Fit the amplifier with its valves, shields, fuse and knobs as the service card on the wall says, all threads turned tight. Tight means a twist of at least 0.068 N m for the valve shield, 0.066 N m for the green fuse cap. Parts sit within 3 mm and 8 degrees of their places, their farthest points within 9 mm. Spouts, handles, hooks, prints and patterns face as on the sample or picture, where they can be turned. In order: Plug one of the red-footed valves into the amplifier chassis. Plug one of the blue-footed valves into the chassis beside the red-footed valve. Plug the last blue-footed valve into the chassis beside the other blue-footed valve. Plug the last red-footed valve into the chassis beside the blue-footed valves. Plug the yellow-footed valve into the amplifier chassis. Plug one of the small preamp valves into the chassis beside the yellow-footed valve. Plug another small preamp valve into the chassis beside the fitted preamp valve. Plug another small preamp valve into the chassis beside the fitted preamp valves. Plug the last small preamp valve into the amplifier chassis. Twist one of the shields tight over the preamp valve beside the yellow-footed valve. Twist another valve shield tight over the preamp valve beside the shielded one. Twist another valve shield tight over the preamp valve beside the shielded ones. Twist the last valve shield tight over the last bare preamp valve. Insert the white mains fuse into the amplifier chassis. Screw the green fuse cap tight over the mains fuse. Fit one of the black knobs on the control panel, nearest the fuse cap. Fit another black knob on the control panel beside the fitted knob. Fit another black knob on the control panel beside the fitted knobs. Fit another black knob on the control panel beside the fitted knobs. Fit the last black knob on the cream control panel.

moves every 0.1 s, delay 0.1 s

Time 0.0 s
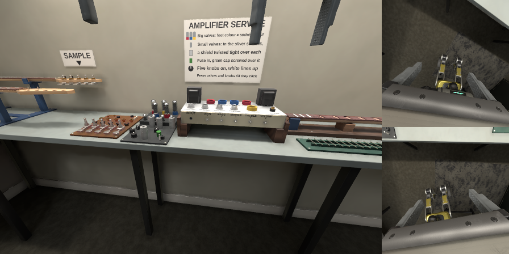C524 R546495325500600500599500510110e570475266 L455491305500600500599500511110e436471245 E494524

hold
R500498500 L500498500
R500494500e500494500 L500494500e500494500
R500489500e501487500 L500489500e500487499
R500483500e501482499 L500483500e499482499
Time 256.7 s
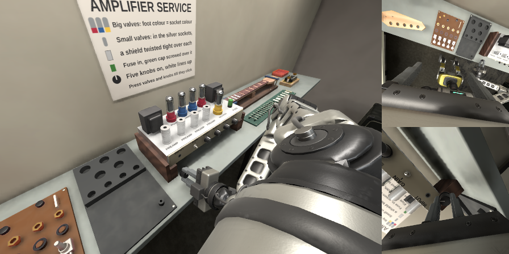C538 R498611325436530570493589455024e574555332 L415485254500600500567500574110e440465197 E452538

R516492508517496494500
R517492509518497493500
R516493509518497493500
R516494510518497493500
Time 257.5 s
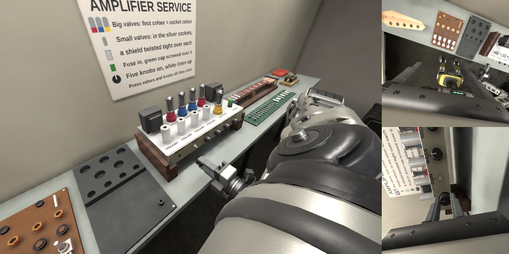C538 R512605333433504574515599508024e582549329 L415485254500600500567500574110e440465197 E452538

R511498514508500496500
R507499515
R502500512
R499501507
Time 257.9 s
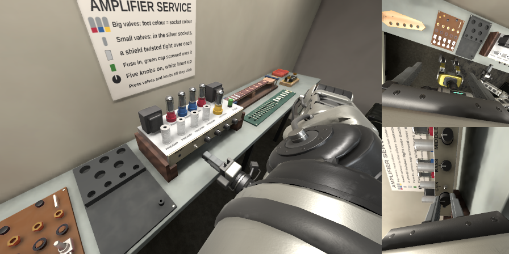C538 R516604339433500574519596518024e584545328 L415485254500600500567500574110e440465197 E452538

R498500502
hold
hold
hold
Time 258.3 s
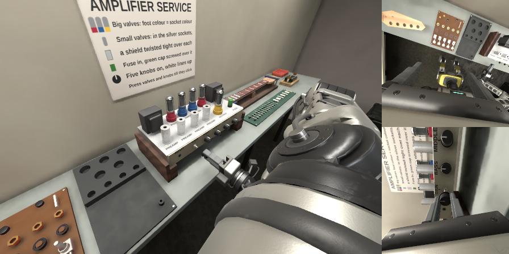C538 R516604340433500574519597518024e584545328 L415485254500600500567500574110e440465197 E452538

R495500506
R489500512
R487500514
R488500512
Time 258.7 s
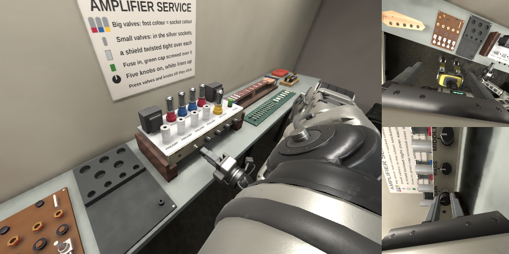C538 R512604344433500574519597518024e583546328 L415485254500600500567500574110e440465197 E452538

R492500509
R496499505
R498499502
R499499501
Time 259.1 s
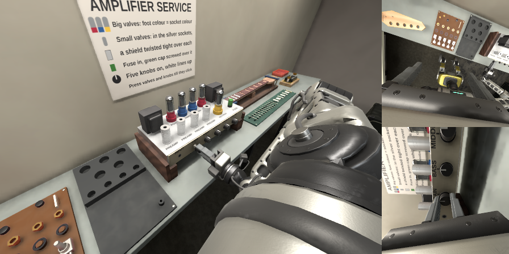C538 R510604347433500574519597517024e583546329 L415485254500600500567500574110e440465197 E452538

R499500500
hold
R499501500
R500502501
R501501501
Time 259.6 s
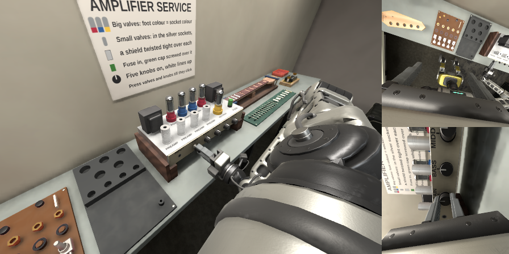C538 R509604347433500574519597517024e583546329 L415485254500600500567500574110e440465197 E452538

R501500501
R500499501
R498499501
hold
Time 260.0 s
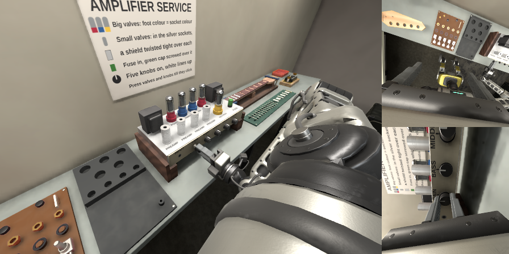C538 R510604347433500574519597517024e583546329 L415485254500600500567500574110e440465197 E452538

hold
R500500500
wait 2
R498500502
R496500505
R494500507
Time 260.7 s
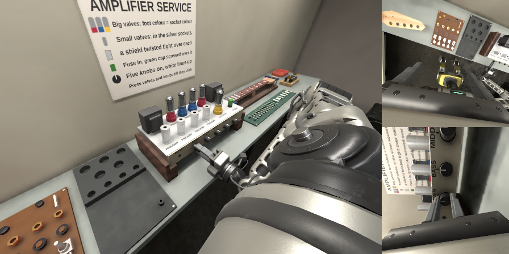C538 R509604348433500574519597517024e583546329 L415485254500600500567500574110e440465197 E452538

R492500508
R490500510
R487500514
R487500514
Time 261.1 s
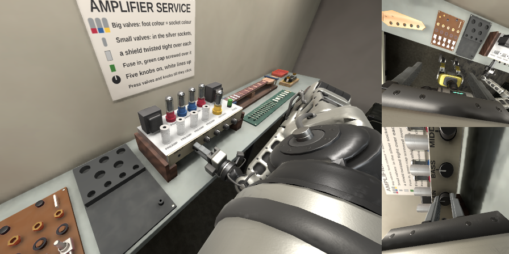C537 R507604350433500574519597517024e582546330 L415484254500600501567500574110e439465198 E452538

hold
R487500514
hold
R488500513
R492500509
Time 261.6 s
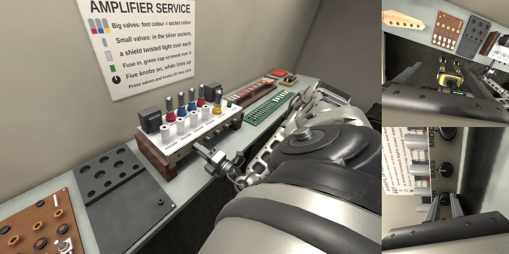C537 R507604350433501574519597517024e581546330 L415484254500600501567500574110e439465198 E452538

R497500503
R499500501
R500500499
hold
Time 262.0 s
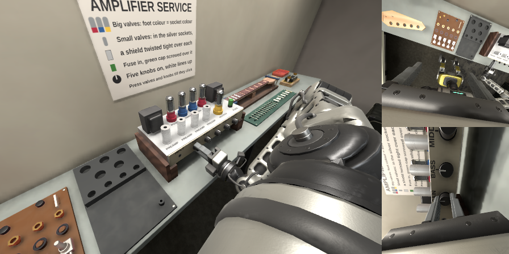C538 R508604349433500574519597517024e583546329 L415485254500600500567500574110e440465197 E452538

R500500499
hold
hold
R501500499500500501510
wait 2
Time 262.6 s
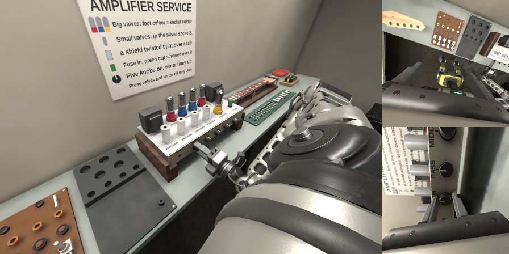C538 R508604349433500574519597517034e582546329 L415485254500600500567500574110e440465197 E452538

R500500500
hold
hold
R504499496
R509498490
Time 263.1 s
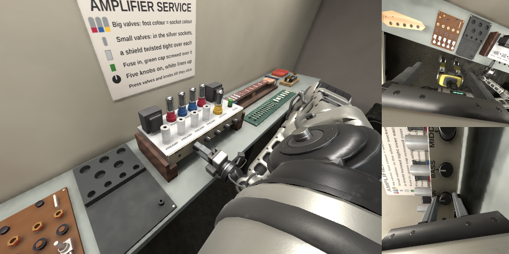C538 R509604348433500574519597517034e583546329 L415485254500600500567500574110e440465197 E452538

R516496482
R522494475
R526493472
R525494473
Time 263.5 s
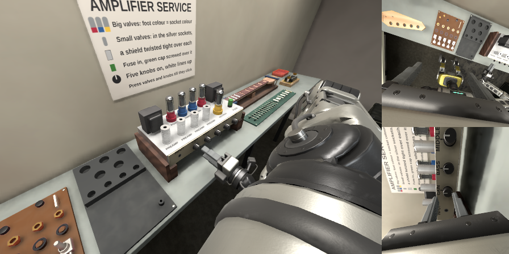C538 R518602338433500574519597517034e586543327 L415485254500600500567500574110e440465197 E452538

R518496480
R511497488
R506498495
hold
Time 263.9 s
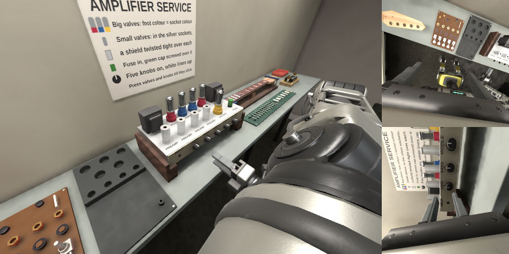C538 R523600332433500574519597517034e587543326 L415485254500600500567500574110e440465197 E452538

hold
hold
hold
hold
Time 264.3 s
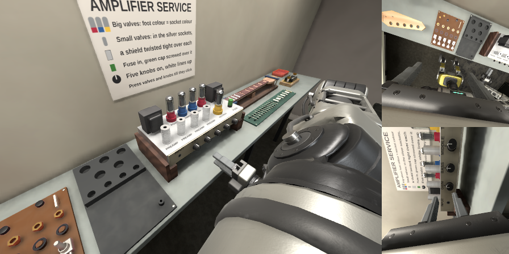C538 R523600332433500574519597517034e587543326 L415485254500600500567500574110e440465197 E452538

hold
hold
hold
hold
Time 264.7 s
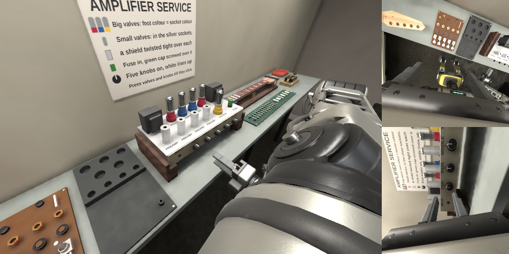C538 R523600332433500574519597517034e587543326 L415485254500600500567500574110e440465197 E452538

done
